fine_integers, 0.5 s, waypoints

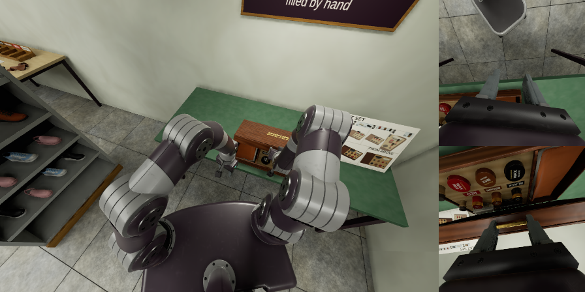R 391 -382 1005, 65 -37 -66, 49 87 0, 60. L 335 -94 976, 1 -1 -100, 71 70 0, 49. Base. Head -8 55. Camera 11 -14 1672, 57 -8 -82, -14 -99 0
39116,-38198,100451,5881,22321,-2631,5997,33495,-9381,97604,12056,28896,-41,4923,0,0,0,-1404,9601

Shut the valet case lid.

36876,-36786,94753,5974,22395,-2677,5175,33524,-9333,97593,12060,28906,-60,4923,-1,0,1,-1398,9599
